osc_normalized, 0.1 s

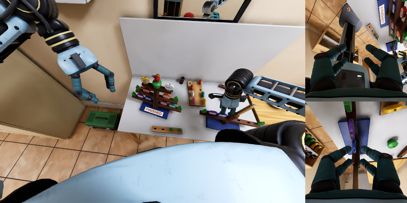R 251 -459 157, -19 -28 -94, 84 -54 -1, 20, tips 19 -18 131, 19 18 131, -19 18 131, -19 -18 131. L 342 97 390, -37 -20 -91, 48 -88 0, 43, tips 19 29 131, 19 -30 131, -19 -30 131, -19 29 131. Base. Head -14 60. Camera 116 -17 661, 48 -12 -87, -24 -97 0

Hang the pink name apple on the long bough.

[0.087, 0.040, 0.012, 0.012, -0.018, -0.183, 0.66, 0.000, 0.000, 0.000, 0.000, 0.000, 0.000, 0.000, 0.000, 0.000, 0.000, 0.000, 0.000, 0.000, 0.000, 0.000, 0.000, 0.000, 0.000, 0.23, 0.000, 0.000, 0.000, 0.000, 0.000, 0.000, 0.000, 0.000, 0.000, 0.000, 0.000, 0.000, 0.000, 0.000, 0.000, 0.000, 0.000]
